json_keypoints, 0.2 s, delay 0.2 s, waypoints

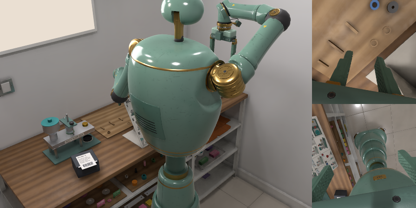R 347 26 582, 0 0 -100, 0 -100 0, 110. L 159 622 145, 0 0 -100, 49 -87 1, 38. Base. Camera -860 -832 1113, 58 65 -48, 73 -68 -3
{"right": {"points": [347.3, 26.1, 701.8, 347.1, 91.1, 581.8, 347.1, -38.9, 581.8]}, "left": {"points": [158.6, 623.0, 264.6, 173.3, 597.1, 144.7, 144.4, 647.8, 144.4]}, "base": [0.0, 0.0, 0.000]}

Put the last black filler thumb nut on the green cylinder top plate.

{"right": {"points": [346.9, 26.1, 702.0, 346.8, 91.1, 582.1, 346.7, -38.9, 582.0]}, "left": {"points": [159.5, 623.0, 265.0, 173.4, 597.5, 145.0, 145.1, 647.6, 144.9]}, "base": [49.3, -1.7, 0.000]}
